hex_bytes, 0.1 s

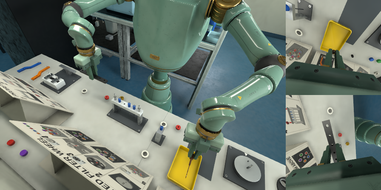R -209 449 537, 1 100 0, 49 -1 87, 17. L 208 520 206, -8 98 -21, 94 1 -33, 10. Base. Camera 642, 4 73 69, 100 -5 0

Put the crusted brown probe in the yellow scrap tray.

800800800800800800FFF8038068378047FF810FFF800800800
